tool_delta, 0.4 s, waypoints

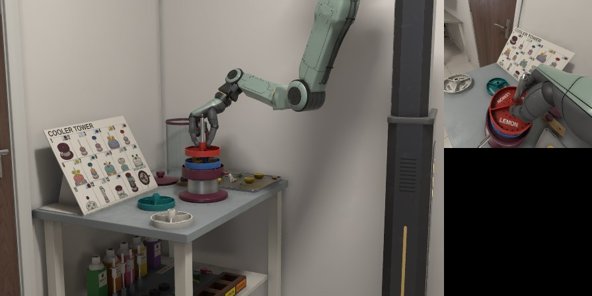R -72 354 2130, -2 93 -37, -100 0 3, 8, tips 20 36 148, 21 73 150, 8 54 76, -14 52 68. Camera 548, 0 17 98, 100 1 0

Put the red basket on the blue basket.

R500500500500500500504t500496500i499505500m500500500r500500500
